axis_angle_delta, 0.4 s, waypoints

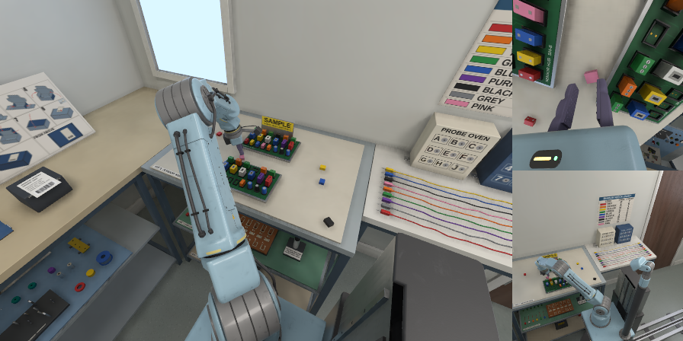R 359 -505 58, -20 -15 -97, -56 83 -1, 29. Base. Head -63 43. Camera -22 110 625, 33 -65 -68, -89 -45 0

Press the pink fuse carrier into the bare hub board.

position: -0.1 0.0 -1.9; rotation: -0.01 -0.02 1.00 1.5
base: 0.0 0.0 0.0
